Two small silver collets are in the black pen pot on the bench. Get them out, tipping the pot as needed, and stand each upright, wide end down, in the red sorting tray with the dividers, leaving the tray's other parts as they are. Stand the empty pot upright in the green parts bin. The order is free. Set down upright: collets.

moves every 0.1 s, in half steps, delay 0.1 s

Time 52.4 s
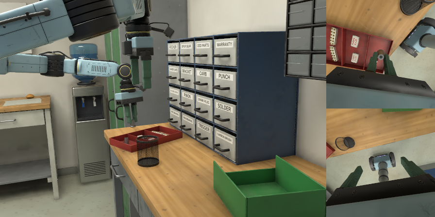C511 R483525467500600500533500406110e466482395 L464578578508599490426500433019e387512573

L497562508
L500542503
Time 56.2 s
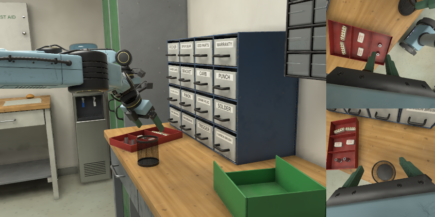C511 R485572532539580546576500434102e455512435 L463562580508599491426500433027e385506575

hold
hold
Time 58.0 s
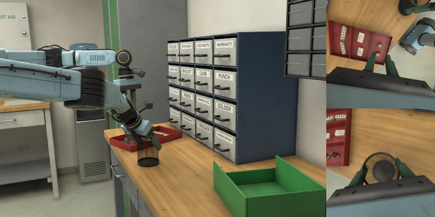C511 R484589531539580546576500435079e452522436 L463562580508599491426500433027e385506575

R500454500
R500428500
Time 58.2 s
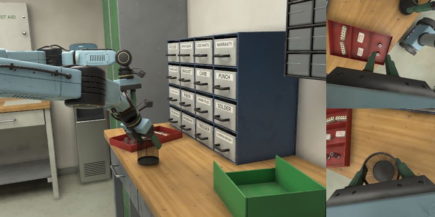C511 R484586531539580546576500434079e452521435 L463562580508599491426500433027e385506575

R503414494
R517408480500504500500
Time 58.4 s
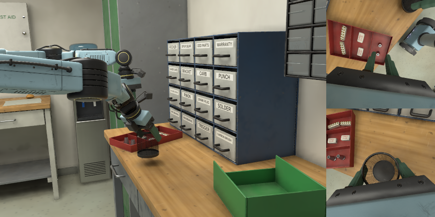C511 R484578531539580546575500434079e454517434 L463562580508599491426500433027e385506575

R532414462500506500500
R549438442500510500500
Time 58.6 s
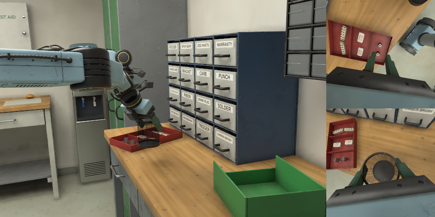C511 R486570529540580545575500434079e457511432 L463562580508599491426500433027e385506575

R562466426500514500500
R569486419500514500500
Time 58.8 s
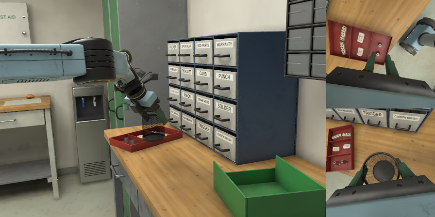C511 R493562521542580543571500430079e460506426 L463562580508599491426500433027e385506575

R572496416500514500500
R572500416500516500500
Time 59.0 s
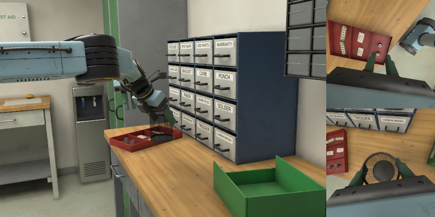C511 R500561512544580541568500426079e463504419 L463562580508599491426500433027e385506575

R569500416500516500500
R569500416500514500500
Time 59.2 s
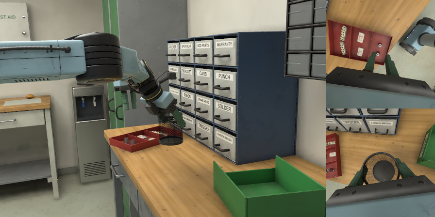C511 R508561503547580538563500422079e466504412 L463562580508599491426500433027e385506575

R570500415499514501500
R570502415499516501500
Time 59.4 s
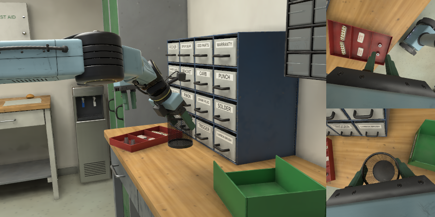C511 R516561494549580536559500419079e467504405 L463562580508599491426500433027e385506575

R569500416500516500500
R569500416499516499500
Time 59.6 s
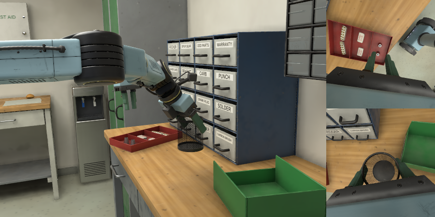C511 R523562485550580533554500416079e468504400 L463562580508599491426500433027e385506575

R569500416499516499500
R569500416500514500500
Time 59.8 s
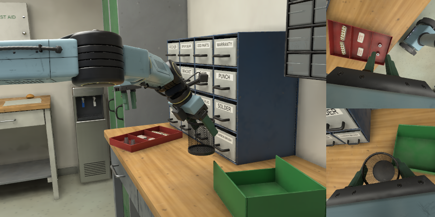C511 R531562476553580529549500413079e469504395 L463562580508599491426500433027e385506575

R570500415500514500500
R570500415500516500500
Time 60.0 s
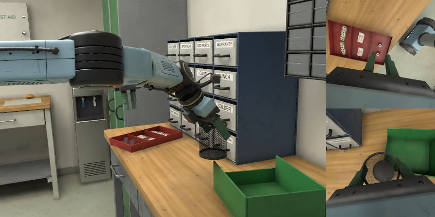C511 R538562467554580527544500410079e469504391 L463562580508599491426500433027e385506575

R566500419501516499500
R562498426501514499500
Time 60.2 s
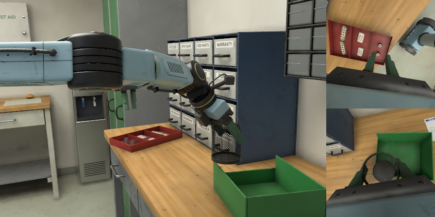C511 R546562458555580523539500408079e469505388 L463562580508599491426500433027e385506575

R552498436500512500500
R539498452499508499500
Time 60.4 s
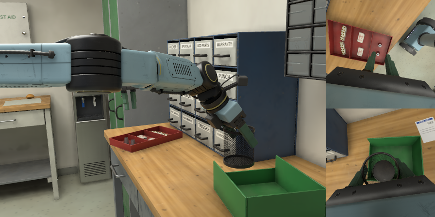C511 R553562450557580521534501406079e469506386 L463562580508599491426500433027e385506575

R527498467499506499500
R514498483
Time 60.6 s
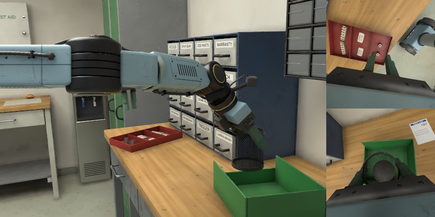C511 R556562445557580519532500405079e469507386 L463562580508599491426500433027e385506575

hold
hold
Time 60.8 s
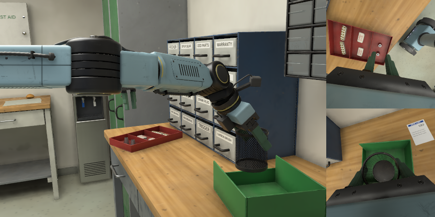C511 R558562444557580519531500405079e469507386 L463562580508599491426500433027e385506575

hold
hold
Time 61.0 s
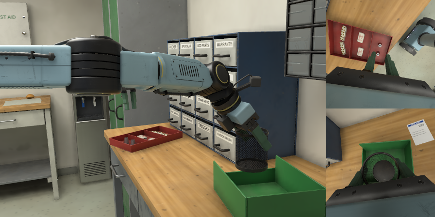C511 R558562444558580519531500405079e469507386 L463562580508599491426500433027e385506575

R500520500
R500542500
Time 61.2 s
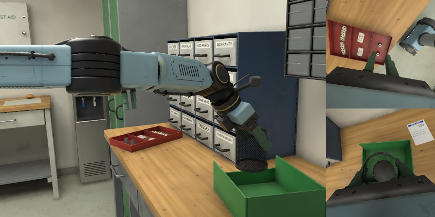C511 R558562444558580519531500405079e469507386 L463562580508599491426500433027e385506575

R500564500
R500572500
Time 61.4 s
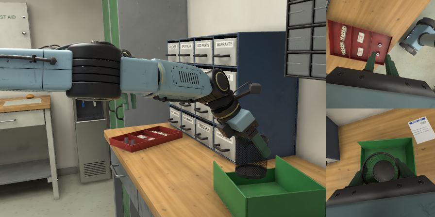C511 R558568444557580519531500405079e469509387 L463562580508599491426500433027e385506575

R497574500
R499566499
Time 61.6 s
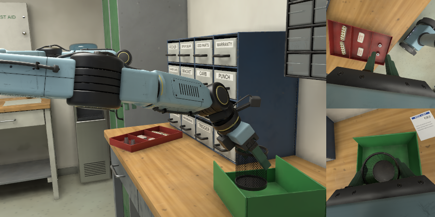C511 R557576444557580519531500405079e469513389 L463562580508599491426500433027e385506575

R500552500 L500500500
R500536500
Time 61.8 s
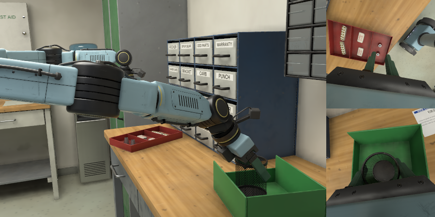C511 R557582444557580519531500405079e468518391 L463562580508599491426500433027e385506575

R500520500
R500514500
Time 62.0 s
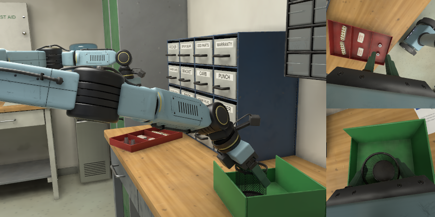C511 R558586444557580519531500405079e468520392 L463562580508599491426500433027e385506575

R500512500
R500510500
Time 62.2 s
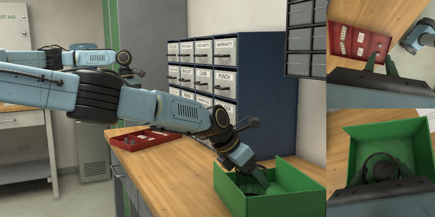C511 R558588444557580519531500405079e467521393 L463562580508599491426500433027e385506575

R500504500
hold
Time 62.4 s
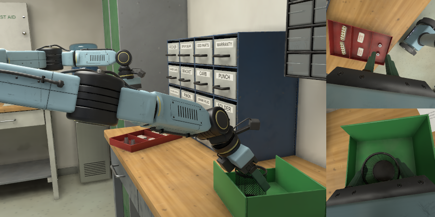C511 R558588444557580519531500405079e467522394 L463562580508599491426500433027e385506575

hold
R500504500500500500519
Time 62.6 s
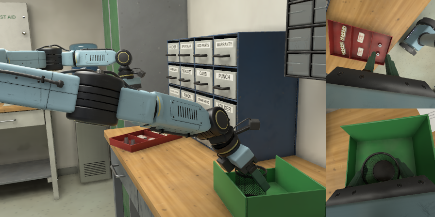C511 R557588444557580519531500405079e467522394 L463562580508599491426500433027e385506575

hold
hold
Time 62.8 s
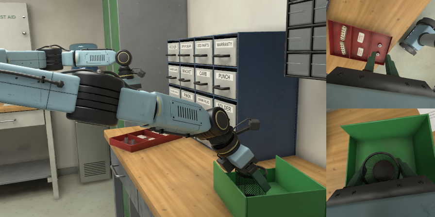C511 R557589444557580519531500405091e467522394 L463562580508599491426500433027e385506575

hold
R500488500
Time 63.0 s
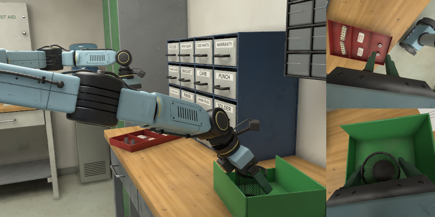C511 R557589444557580519531500405098e467522394 L463562580508599491426500433027e385506575

R500468500
R501444499
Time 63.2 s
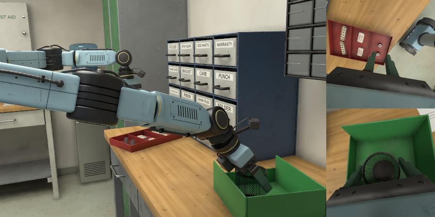C511 R557587444557580519531500405098e467522393 L463562580508599491426500433027e385506575

R499426499
R489414497
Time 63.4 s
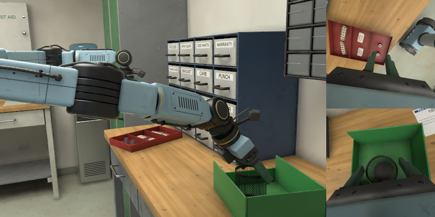C511 R558580444558580519531500405098e468518391 L463562580508599491426500433027e385506575

R470412490
R453424485
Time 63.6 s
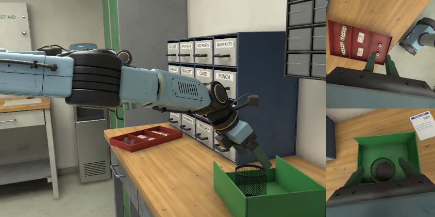C511 R556571444558579519531500405098e469513387 L463562580508599491426500433027e385506575

R445442482
R450460485
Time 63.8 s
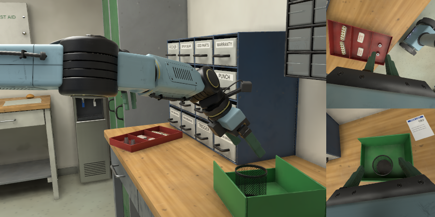C511 R550563442558579519531500405098e469507379 L463562580508599491426500433027e385506575

R463474489
R476488493e494484477
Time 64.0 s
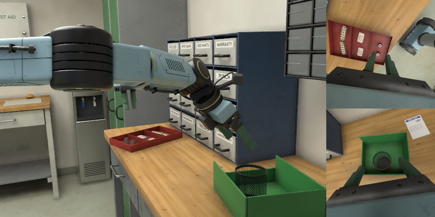C511 R545559440558579519531500405098e468503373 L463562580508599491426500433027e385506575

Re497488492
R499498499
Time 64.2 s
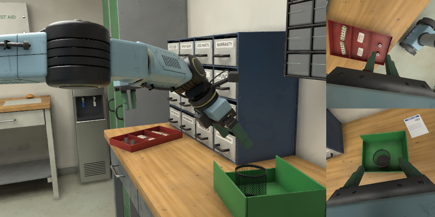C511 R543558439558579519531500405098e467502370 L463562580508599491426500433027e385506575

hold
hold
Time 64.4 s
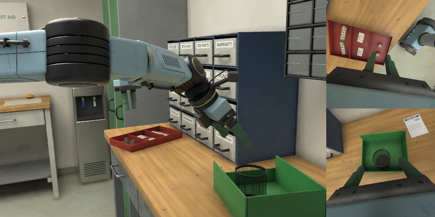C511 R543558439558579519531500405098e467501370 L463562580508599491426500433027e385506575

hold
hold
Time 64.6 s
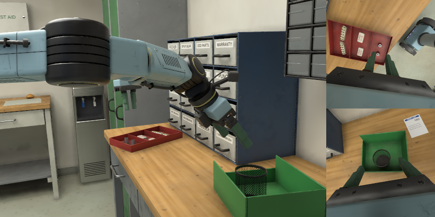C511 R543558439558579519531500405098e467501370 L463562580508599491426500433027e385506575

hold
hold
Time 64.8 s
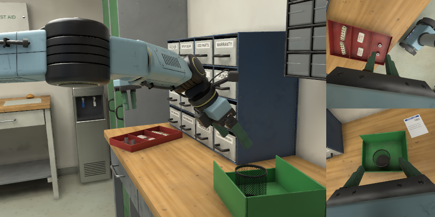C511 R543558439558579519531500405098e467501370 L463562580508599491426500433027e385506575

hold
hold
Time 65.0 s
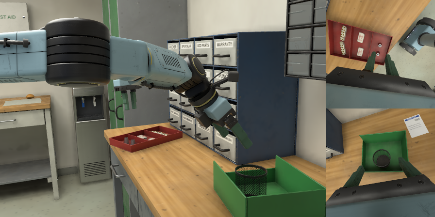C511 R543558439558580519531500405098e467501370 L463562580508599491426500433027e385506575

hold
hold
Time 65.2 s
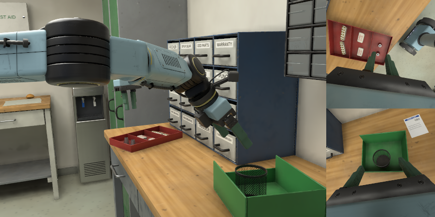C511 R543558439558580519531500405098e467501370 L463562580508599491426500433027e385506575

hold
hold
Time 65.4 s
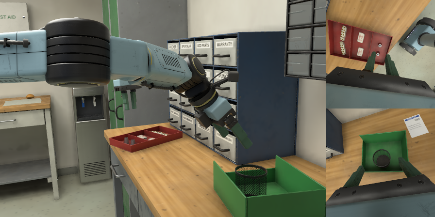C511 R543558439558580519531500405098e467501370 L463562580508599491426500433027e385506575

hold
hold
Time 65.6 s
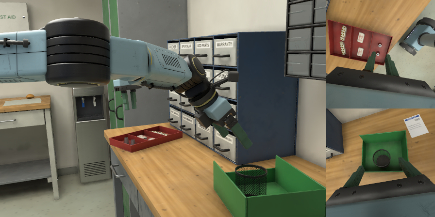C511 R543558439558580519531500405098e467501370 L463562580508599491426500433027e385506575

done
